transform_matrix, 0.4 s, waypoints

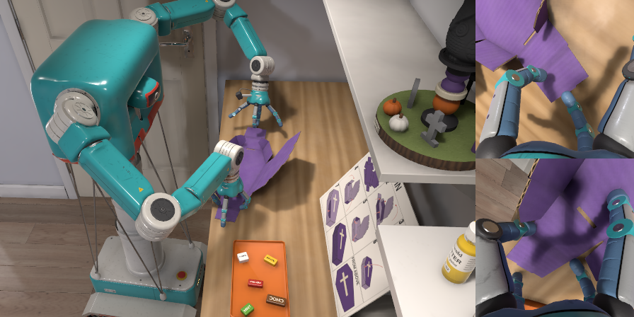R 409 -159 7, 1 1 -100, 99 -10 1, 61, tips 0 -37 117, 78 0 121, 0 37 118, -79 0 120. L 448 218 53, -3 -42 -91, -99 10 -2, 126, tips 0 100 104, 22 0 123, 0 -92 111, -22 0 123. Base. Camera 558 -1050 998, -10 74 -66, 99 14 1
right matrix: 0.102 0.995 0.009 0.409 0.995 -0.102 0.012 -0.159 0.012 0.008 -1.000 0.007; gripper: 0.061; thumb: 0.000 -0.037 0.117; index: 0.078 0.000 0.121; middle: 0.000 0.037 0.118; ring: -0.079 0.000 0.120
left matrix: -0.100 -0.995 -0.029 0.448 -0.902 0.103 -0.419 0.218 0.420 -0.016 -0.907 0.053; gripper: 0.126; thumb: 0.000 0.100 0.104; index: 0.022 0.000 0.123; middle: 0.000 -0.092 0.111; ring: -0.022 0.000 0.123
base: 0.000 0.000 0.000

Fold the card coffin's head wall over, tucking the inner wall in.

right matrix: 0.108 0.994 0.005 0.408 0.994 -0.108 -0.003 -0.161 -0.003 0.005 -1.000 0.000; gripper: 0.046; thumb: 0.000 -0.022 0.112; index: 0.077 0.000 0.122; middle: 0.000 0.016 0.110; ring: -0.077 0.000 0.121
left matrix: -0.091 -0.995 -0.032 0.449 -0.886 0.096 -0.453 0.231 0.454 -0.013 -0.891 0.027; thumb: 0.000 0.102 0.102; middle: 0.000 -0.098 0.106
